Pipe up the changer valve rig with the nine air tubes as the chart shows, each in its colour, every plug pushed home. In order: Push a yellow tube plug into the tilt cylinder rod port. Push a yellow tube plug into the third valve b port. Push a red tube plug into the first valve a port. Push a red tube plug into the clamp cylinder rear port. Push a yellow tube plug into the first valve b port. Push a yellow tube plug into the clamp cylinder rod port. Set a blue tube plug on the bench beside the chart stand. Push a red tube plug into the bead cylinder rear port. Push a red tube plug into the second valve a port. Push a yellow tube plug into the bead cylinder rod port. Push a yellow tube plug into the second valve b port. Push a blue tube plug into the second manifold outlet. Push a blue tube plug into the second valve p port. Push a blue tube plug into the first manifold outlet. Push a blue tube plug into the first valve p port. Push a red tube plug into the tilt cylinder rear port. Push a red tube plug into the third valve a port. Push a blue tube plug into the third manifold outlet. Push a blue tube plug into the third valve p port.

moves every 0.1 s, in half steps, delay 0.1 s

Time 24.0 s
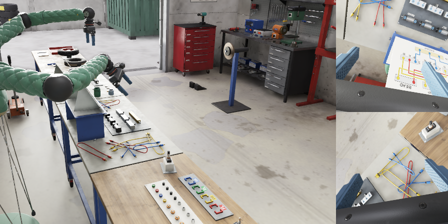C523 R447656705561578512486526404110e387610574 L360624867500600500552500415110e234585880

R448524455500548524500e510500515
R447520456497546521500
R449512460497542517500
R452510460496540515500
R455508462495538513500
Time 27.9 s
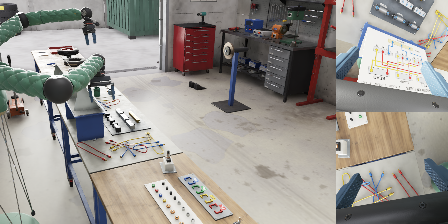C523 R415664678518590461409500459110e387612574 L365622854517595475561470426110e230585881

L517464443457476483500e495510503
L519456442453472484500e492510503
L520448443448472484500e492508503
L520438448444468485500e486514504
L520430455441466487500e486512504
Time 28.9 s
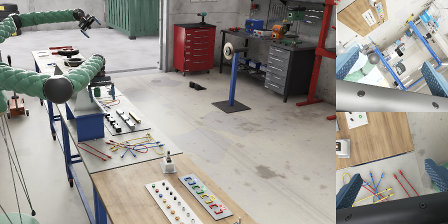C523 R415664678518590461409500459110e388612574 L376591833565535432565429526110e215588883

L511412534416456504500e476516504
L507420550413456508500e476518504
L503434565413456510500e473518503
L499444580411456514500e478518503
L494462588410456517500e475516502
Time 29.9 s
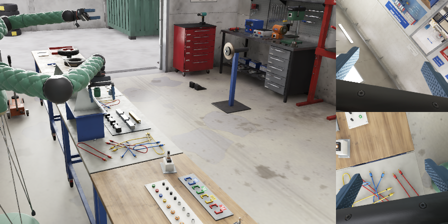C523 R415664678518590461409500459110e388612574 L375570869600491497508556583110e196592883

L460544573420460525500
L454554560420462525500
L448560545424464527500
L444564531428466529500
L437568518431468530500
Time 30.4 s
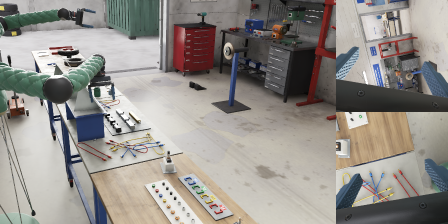C523 R415664678518590461409500459110e388612574 L364583886594523526471593523110e189593882

L436568502434470530500
L432568488437472532500
L428564479441476535500
L427556470446478534500
L426550461449480535500
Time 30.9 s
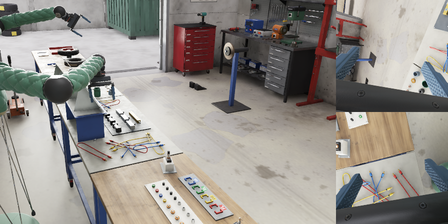C523 R415664678518590461409500459110e388612574 L347602885575562523448577462110e183594881

L428542457455482533500e499494498
L429534456458484531500e496492498
L431526455462486530500
L435520454467490530500
R499498498 L438516455469492528500
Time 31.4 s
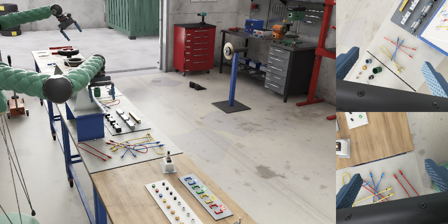C523 R415664678518590461409500459110e388612574 L329612874552585504440540431110e178595880

L444510460473492525500
L449506464477494523500
L456502467480496521500
L460500469483498518500
L466498475488498515500e507490500
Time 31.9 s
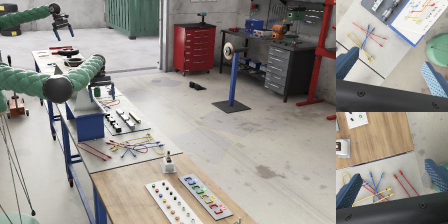C523 R415664678518590461409500459110e388612574 L315614865532594486439509421110e175596880

L472498480491498511500
L480496485491498508500
L489496491
hold
L498498497
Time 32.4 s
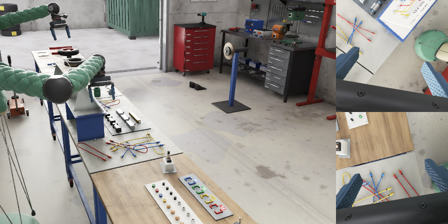C523 R415664678518590461409500459110e388612574 L311614862526594480440500420110e174596879

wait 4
L498496497
L497494495
hold
L497494495
L498496497
hold
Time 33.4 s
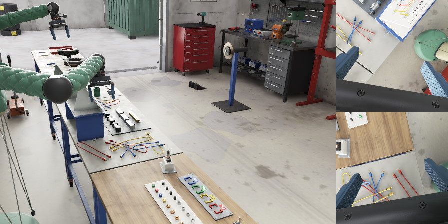C523 R415664678518590461409500459110e388612574 L310614861526594480440500420110e174596879

hold
B500498500
B500495500
B500492500
B500489499
B500485499
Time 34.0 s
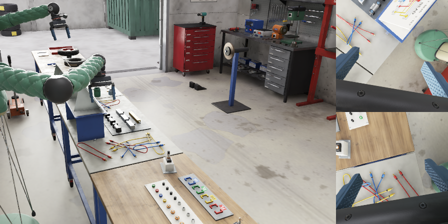C523 R416664677518590460409500459110e389612573 L311614860526594480440500420110e175596878

B500482499
B500479499
B500476499
B500472499
B500470498
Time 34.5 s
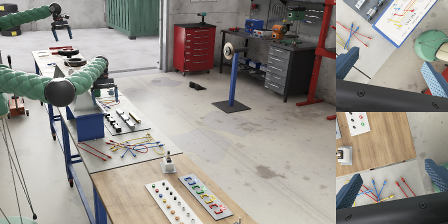C523 R422664666518590460409500459110e395612561 L319614849526594480439500421110e182596867

B500467498
B500463498
B500461498
B500458498
B500455498
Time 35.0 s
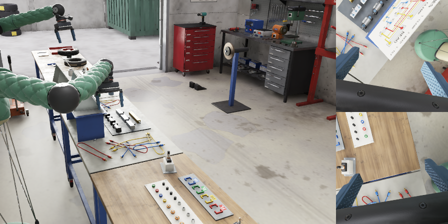C523 R431664650517590460408500460110e401612548 L329614834526594480439500421110e191596855

B500453498
B500451497
B500448497
B500446497
B500443497
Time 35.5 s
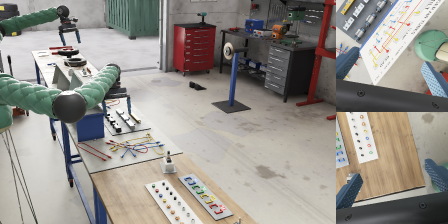C523 R444664627517590460408500461110e413612525 L343614812526594480438500422110e205596835

B500442497
B499440497
B499438497
B500436497
B500437497
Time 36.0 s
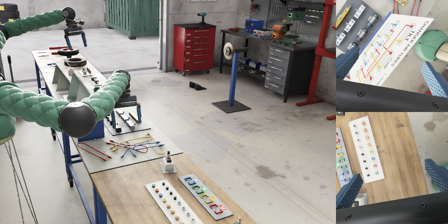C523 R461664595517590460408500462110e430612491 L362614781526594480437500422110e226596803

B500435496
B500432496
B500432496
B500432497
B500430496
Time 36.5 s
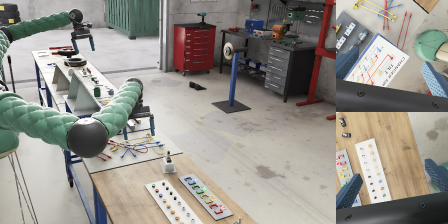C523 R476664566516590460407500463110e442612466 L379614753525594479436500423110e241596780

B500431497
B499431496
B499431496
B500430496
B500430497
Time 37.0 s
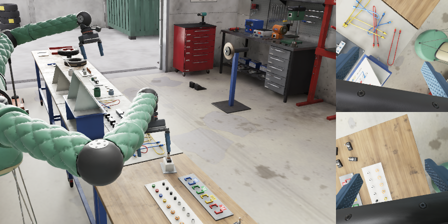C523 R492664531515590460407500464110e458612432 L398614720525594479435500424110e261596749

B500430497
B500432497
B500433496
B500432496
B500432496
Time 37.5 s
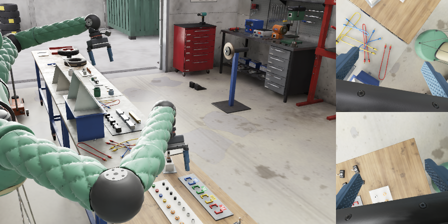C523 R511664495515590459406500466110e476612393 L419614684525595479434500425110e284596712

B500433497
B500435497
B500437497
B499438497
B499440497
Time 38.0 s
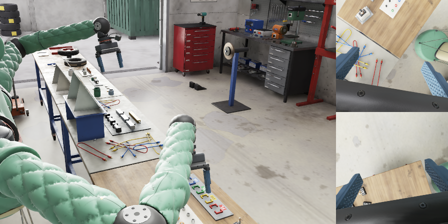C523 R524664466514590459406500466110e487612368 L434614657525595479433500425110e298596689

R496496501 B500441497
B500445497
B500445497
B500449497
B500450497
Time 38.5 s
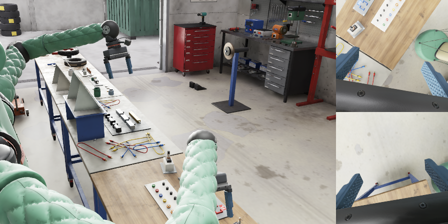C523 R537664438514590459405500467110e499612340 L449614630524595478433500426110e313596663

B500453498
B500455498
B500458498
B500461498
B500465498
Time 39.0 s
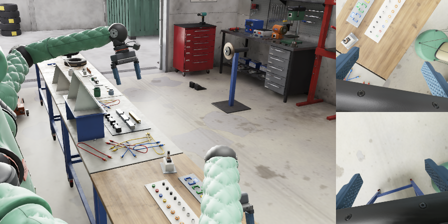C523 R547664416514590459405500468110e508612317 L461614608524595478432500427110e325596641

B500467498
B500470498
B500473499
B500476499
B500479499
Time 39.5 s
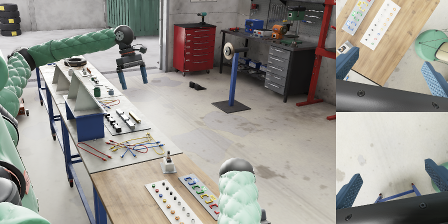C523 R553664400513590459405500469110e515612301 L468614593524595478432500427110e334596627

B500483499
B500486499
B500489500
B500492500
hold
